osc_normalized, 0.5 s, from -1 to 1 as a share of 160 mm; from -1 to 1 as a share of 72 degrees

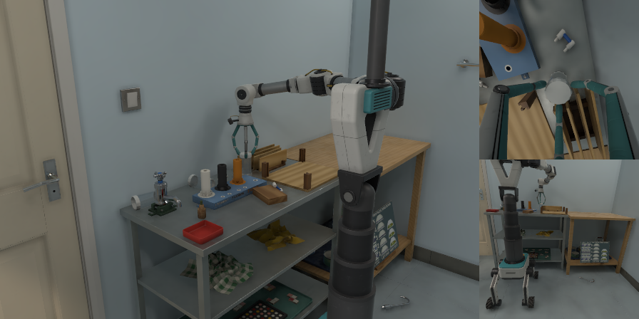R 711 -211 925, 0 0 -100, 71 -71 0, 59, tips 0 -37 199, 30 18 199, -31 18 199. Base. Camera -604 1181 1506, 66 -68 -30, -72 -69 -1

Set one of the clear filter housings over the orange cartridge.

[0.000, 0.000, 0.000, 0.000, 0.000, 0.000, 0.57, 0.000, 0.057, -0.008, -0.076, -0.045, -0.018, 0.075, -0.045, -0.018, 0.000, 0.000, 0.000]
